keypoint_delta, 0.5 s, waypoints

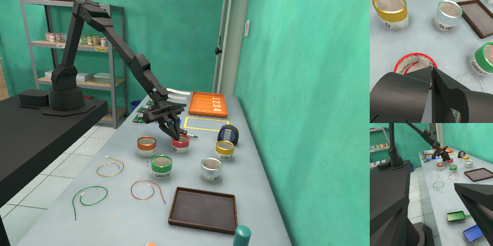R -303 186 158, 24 29 93, 97 -9 -22, 66. L -4 354 681, 48 72 -50, -72 0 -70, 1. Camera 407, 3 40 91, 100 -7 0

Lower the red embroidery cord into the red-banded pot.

R500500500 L517505502487513509482514501
